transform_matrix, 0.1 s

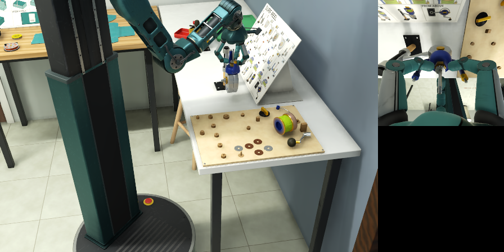R 215 442 170, 0 0 -100, 22 -97 0, 32, tips 0 -24 136, 21 12 136, -21 12 136. Base. Camera 910 -818 883, -48 66 -57, 82 57 -3
matrix: 0.975 0.222 -0.004 0.215 0.222 -0.975 0.000 0.442 -0.003 -0.001 -1.000 0.170; gripper: 0.032; thumb: 0.000 -0.024 0.136; index: 0.021 0.012 0.136; middle: -0.021 0.012 0.136
base: 0.000 0.000 0.000

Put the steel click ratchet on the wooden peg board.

matrix: 0.975 0.222 -0.003 0.215 0.222 -0.975 0.001 0.442 -0.003 -0.001 -1.000 0.170; gripper: 0.022; thumb: 0.000 -0.018 0.136; index: 0.017 0.009 0.136; middle: -0.017 0.010 0.136
